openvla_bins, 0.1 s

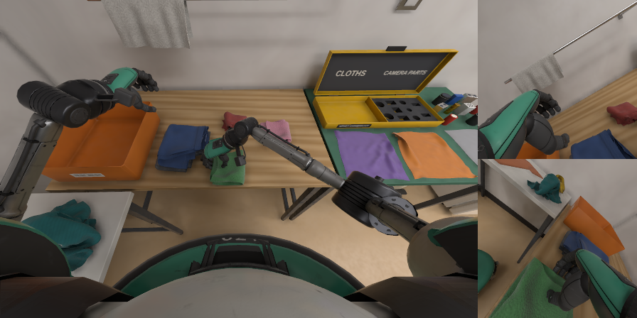R -87 25 618, -3 54 84, -100 -1 -3, 34, tips 15 22 124, 21 72 125, 4 71 125, -13 72 122, -28 74 109. L -248 -175 458, 17 8 98, -1 100 -9, 46, tips 15 -16 124, 21 -77 125, 4 -78 125, -13 -78 122, -27 -80 109. Base. Head 0 54. Camera 570, 0 -54 -84

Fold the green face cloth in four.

126 128 127 128 121 133 92 128 128 128 128 128 128 128 128 128 128 128 128 128 128 128 128 128 128 128 128 128 122 128 128 128 128 128 128 128 128 128 128 128 128 128 128 128 128 128 128 128 128
